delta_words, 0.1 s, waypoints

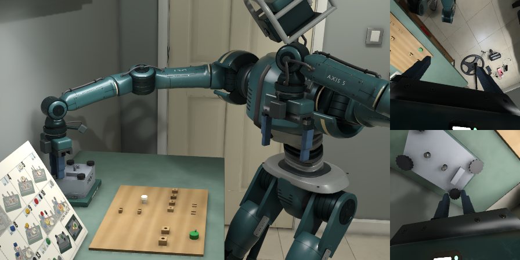R -409 571 1347, -1 100 1, 70 1 -71, 27. L 219 356 1026, 0 100 0, 60 0 -80, 110. Base. Camera 671, 1 30 95, 100 -3 0

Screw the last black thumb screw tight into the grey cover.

R right 5 down 1 near 3 ccw 49 tipright 1 L down 2 B500500500
